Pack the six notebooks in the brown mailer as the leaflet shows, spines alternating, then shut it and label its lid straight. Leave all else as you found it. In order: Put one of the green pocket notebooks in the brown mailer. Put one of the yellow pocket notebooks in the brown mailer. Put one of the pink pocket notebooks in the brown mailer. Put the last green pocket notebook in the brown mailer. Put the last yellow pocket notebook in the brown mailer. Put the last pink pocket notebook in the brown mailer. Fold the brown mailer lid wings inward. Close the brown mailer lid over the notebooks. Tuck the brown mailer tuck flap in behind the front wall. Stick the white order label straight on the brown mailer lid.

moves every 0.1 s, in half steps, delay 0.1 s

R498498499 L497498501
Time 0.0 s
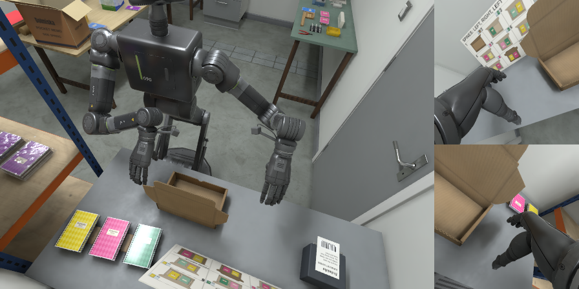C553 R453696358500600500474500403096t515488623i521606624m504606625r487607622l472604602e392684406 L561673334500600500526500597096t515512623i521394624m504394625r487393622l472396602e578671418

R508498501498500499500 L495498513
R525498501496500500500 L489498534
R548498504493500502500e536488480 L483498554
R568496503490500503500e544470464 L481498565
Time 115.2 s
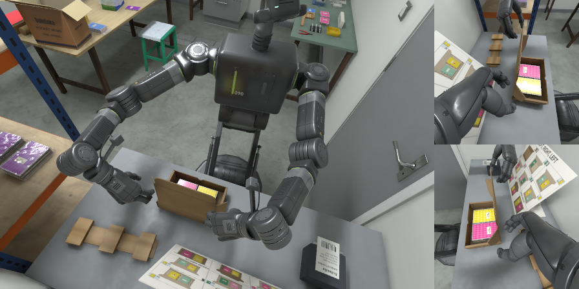C553 R459672329523586546569519430048t515515624i524578626m506578625r490540566l479539559e433641397 L521672308509585551597480516047t515484624i523422625m506422625r490460566l479461559e588638345

R542538508501518498500 L477540530502480501500
R532522513501534496500 L487522527504468501500
R526506515500542496500 L492506527503460503500
R528500517495532496500 L493498529497468507500t501500500
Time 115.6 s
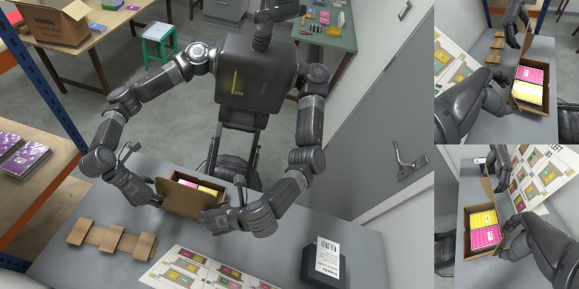C553 R467679330531585542557519420049t514514624i524578626m506578625r490540566l479539559e430646402 L516679313500585553593480531049t514485624i523422625m506422625r490460566l479461559e592650347

R531500519487518499500 L489500534490482509500
R528502526478508502500t502502500 L498502538482492512500t503498500e547538512
R520506536469502503500t503503500 L507506542474498516500
R517510543464500503500t504504501 L515510545469500518500t504496500
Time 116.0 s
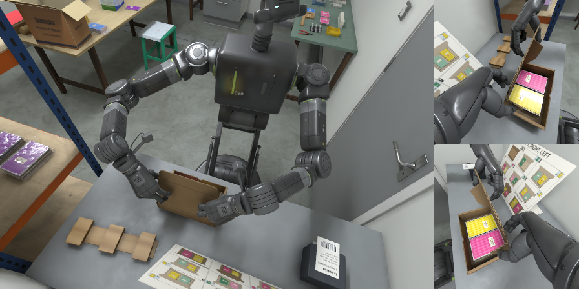C553 R472680334536589528547509412051t513513624i524578626m506579625r490540566l479539559e425648413 L515680320488589544590491543051t513487624i523422625m506422625r490460566l479461559e602659349

R517512543464500505500t504505501 L515512545468500520500t504496500
R516516541464500505500t505505500 L516516541469500518500t505496500
R515522538465498506500 L515520538469502518500t505495500
R514524536464498505500 L513524537469504518500t505495500
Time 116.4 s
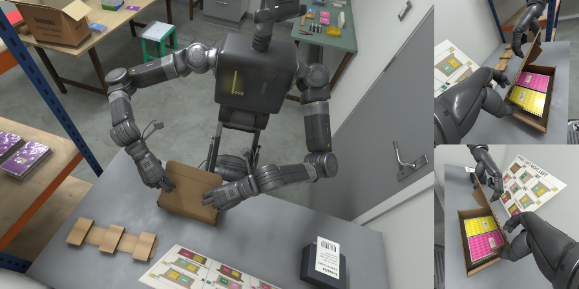C553 R474683342532595503547487413049t514515625i524578626m506579625r490540566l479539559e419648431 L517683327476594523589512543050t514486624i523422625m506422625r490460566l479461559e615669355

R515526534464498505500 L512528535467504517500
R513530533464496505500t504503500 L513530533467502517500
R512532530464496505500 L512532530467504517500t504496500
R511534526465496506500t504503500 L509534527469504518500t504496500
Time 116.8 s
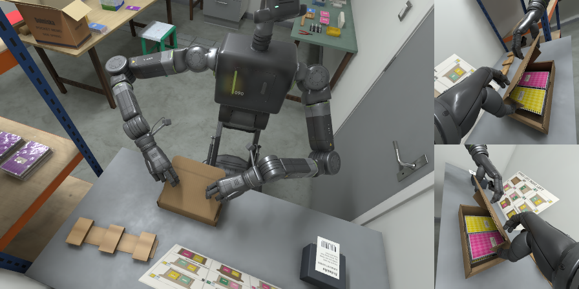C553 R476689348529593480551467420048t515515624i524578626m506579625r490540566l479539559e417643444 L519689334465593502587533536048t515485624i523422625m506422625r490460566l479461559e625678365

R510536523465496506500 L507538524470504516500
R508532518470496505500 L507534520473504515500t504496500
R505530515474496507500t504502500i500502500m500501500 L507532516474504511500t504498500i500498500m500498500
R502520507484494509500t504500500i500503500m500503500 L508520507480510501500t504502500i500495500m500495500
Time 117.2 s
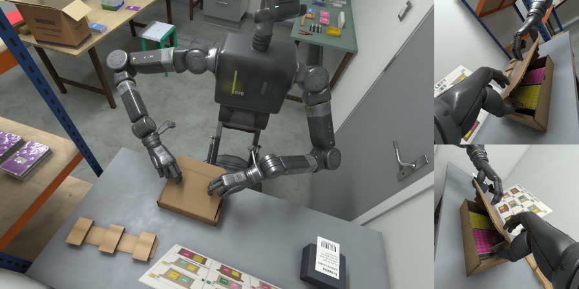C553 R478695352527587459554451432048t515516624i524578626m506579625r490540566l479539559e417641452 L520695338454587484584548525048t515484624i523422625m506422625r490460566l479461559e633685375

R497512503496490511500i500501500m500501500e501502498 L510506497487516489500t503500500i500499500m500499500
R496502499504488512500t503496501i500504500m500504500 L509482488495512485500t503506500i500495500m500495500
R494500498506488513500t502495501i500504500 L510464487501504487500t502502500i500499500m500499500
R496502500504492510500t501496500 L510444487504496489500t499508500i500494500m500494500
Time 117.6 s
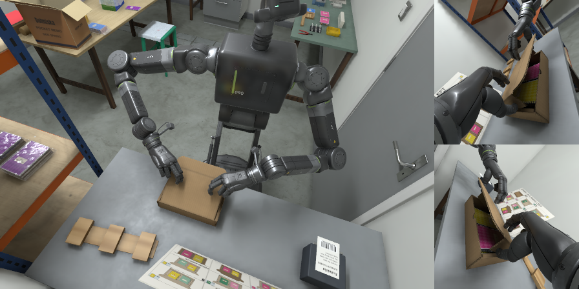C553 R477697352523588458563453438055t517512625i524583626m507582625r490540566l479539559e417642452 L522695337459589481589544514055t518488624i523417625m506418625r490460566l479461559e635682373

Rt499498500 L507430488506490490500t497502500i500499500m500499500
R500500500t497499500 L496432494508488490500t497506500i500494500m500494500
Rt497500500 L483440504511484489500t498501500i500499500m500499500
Ri501498500 L467452513512480485500t499507500i500494500m500493500
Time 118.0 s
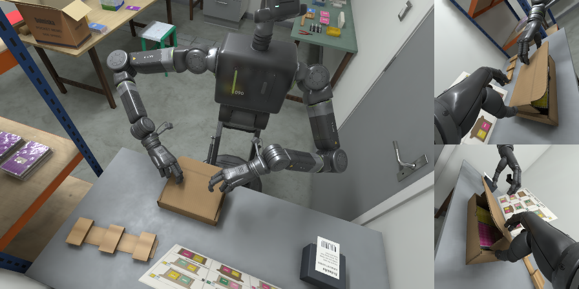C553 R476697353521589459566456439061t516509625i523586626m507583625r490540566l479539559e417641452 L522682336467593483590537522065t516493624i523413625m506413625r490460566l479461559e631677366

Ri501497500 L454464523513478484500t499502500i500499500m500499500
L446480532516476483500t499507500i500494500m500494500
Ri500496500 L441490541517474479500t500502500i500498500m500498500
L447500541516474481500t500507500i500493500m500493500
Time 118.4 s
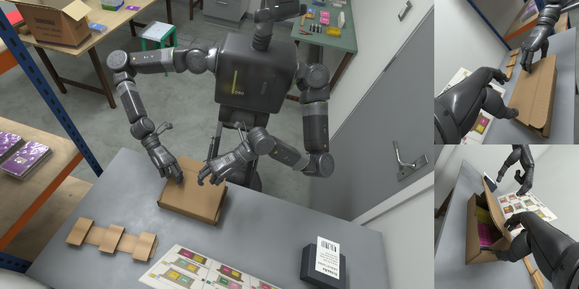C553 R476697352521589459566456439060t515510625i524586625m507583625r490540566l479539559e417641452 L512676342481597489589522541075t515498625i524409626m506409625r490460566l479461559e614674359

L461506534512480485500t500510499i500493500m500489500
Ri500495500 L479506522507488492500t500512498i500488499m500487500
hold
Ri500494500 Li500494499
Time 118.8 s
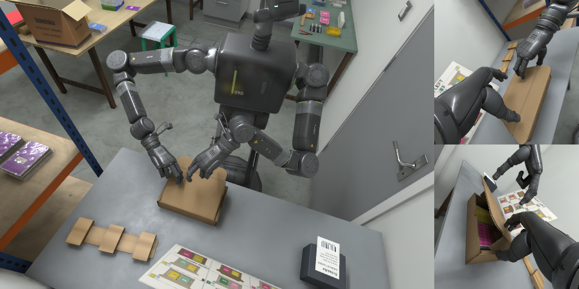C553 R476697352521589459566456439060t515510625i524586625m507583625r490540566l479539559e417641451 L505677348491599495584511553096t515509623i524397625m506396626r490460566l479461559e598672357

Ri500494499 L503498499500500500500t500502500
hold
hold
Ri500495500
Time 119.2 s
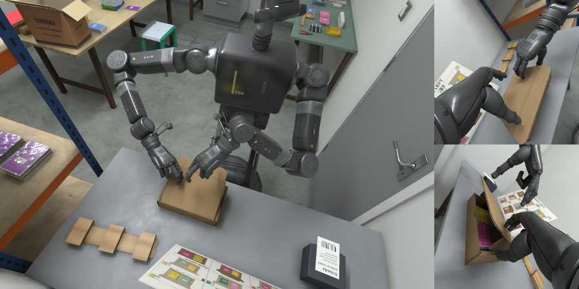C553 R476697352521589459566456439059t515510625i524585625m507583625r490540566l479539559e417641451 L505677348491599495584510553096t515513623i524395625m506394625r490460566l479461559e598672357

Ri500494500 L504506501500502500500
L502524505501504498500
L501538509501508498500
Ri500494501 L499542513501510498500
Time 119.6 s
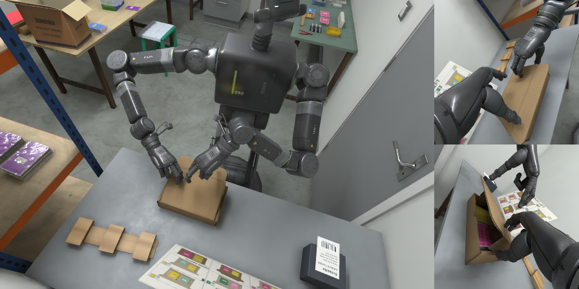C553 R476697352521589459566456439059t515510625i524584625m507583625r490540566l479539559e417641451 L505680348492600495585509551096t515512623i524395625m506394625r490460566l479461559e598673358

R498492499502498501500 L498536516500512500500
R493474497503494499500 L497532518500512500500
R494452483501490496500i500499500m500499500 L497530518500512500500
R506444457503482493500t500501500i500503500 L498530516500512500500
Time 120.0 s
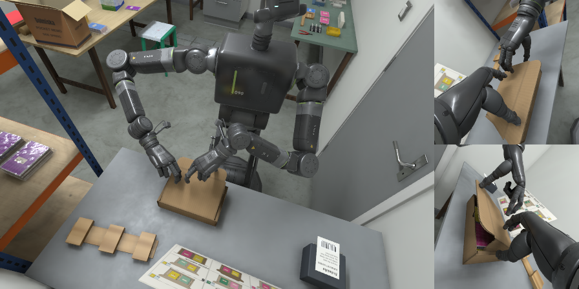C553 R475694352523589461567456440056t515510625i524579626m507583625r490540566l479539559e417641452 L504688352492600496590509544096t514513623i524395625m506394625r490460566l479461559e600676360

R523454432504478491500t500502500i500502500m500498500 L496530516500512500500t502498501
R543480414503480493500t500503500i500499500 L494528515500514500500
R557504406503482493500t500499500i500499500 L492528516500516500500t503498501
R564514405502484494500t500501500m500499500 L489528517500516500500
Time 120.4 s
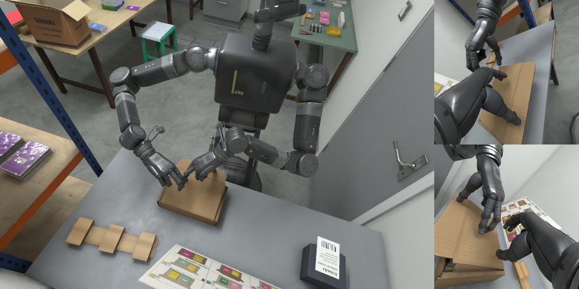C553 R481687338533588467572453449054t515512625i524580626m507582625r490540566l479539559e420653439 L503694355493600497594508534096t514513623i524395625m506394625r490460566l479461559e602678362

R563514407502484494500t500508499i500496499m500495499r500500499l500500499e554548386 L489526517502516501500
R561514410502484494500t500503500i500499500m500498500r500501500l500500501 L489524517502518501500t502497501
R555524421502486494500t500504500i500497500m500497500l501500500 L489526517499518504500
R546546445501490496500t500499500i500501500m500500501r500500501l500500501 L493528517495518517500t502497501
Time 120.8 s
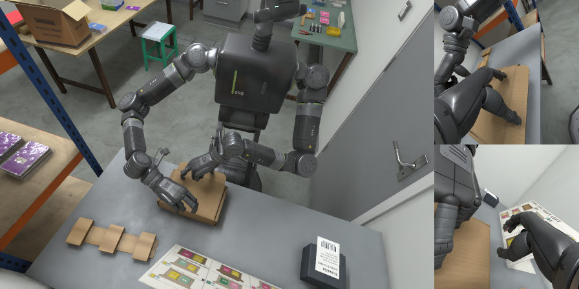C553 R495691318542587474576451457047t515516625i524578625m506579625r490540566l478539559e432664415 L500700358493600499597507522096t515513623i524395625m506394625r490460566l479461559e601679363

R531556476501494498500 L501530513495516530500
R521544506 L507530509495508535500
R512526520 L512534507497502535500
R503512514m500500499l501500500 L514532503495500539500t500493503
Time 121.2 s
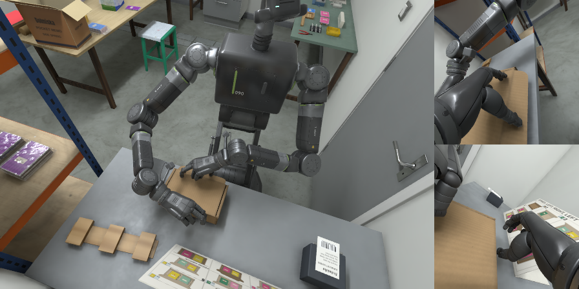C553 R501701314544587476577450460048t515515624i524578625m506578626r490540566l478539560e441670407 L499704361474597496596526513096t518517622i524395625m506394625r490460566l479461559e608684367

L515522495495500541500t497492503
L514506486495500541500t496492503
L510488476495500539500t494493502
L507476471494500532500t492494502
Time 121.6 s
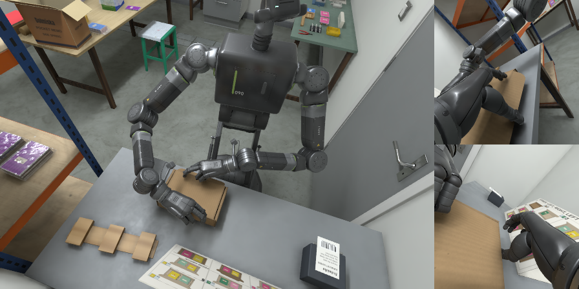C553 R501702315544587476577450460048t512515624i524578625m506578625r490540566l479539560e441671408 L501707360450586494586550512096t522513623i524395625m506394625r490460566l479461559e620690376

Rt505500500 L503466471496500522500t489493502
Rt508500500 L497454475t487492502
Rt511500500 L494446478497500501500t485490502
Rt512501501 L491448484497500492500t485491502
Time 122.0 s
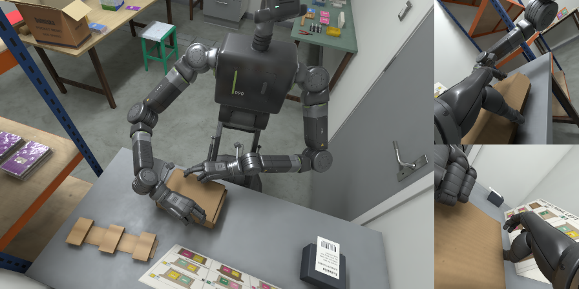C553 R500702315543587476577450460049t508515623i524578625m506578625r490540566l479539560e441671408 L500700356440580493579560512096t521514623i524395625m506394625r490460566l479461559e625688375

R508498507t512501501 L491454486498502488500t487492501
Rt510502501 L490466483499502487500t490494501
L489480478501500487500
L489494474500500489500t494496500
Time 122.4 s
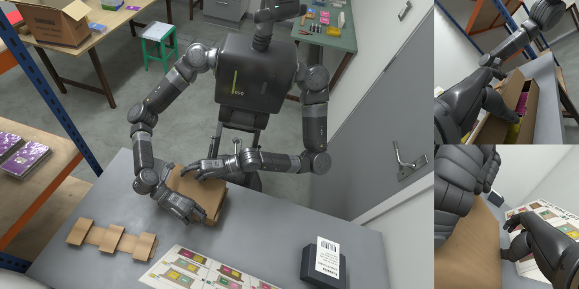C553 R501702315544587476577450460049t516515624i524578625m506578625r490540566l479539560e441671408 L498693353448585493584553512096t511510623i524395625m506394625r490460566l479461559e620684370

L491498475499500491500t496497500
L495498485t497498500
hold
Rt504502500 Lt498499500
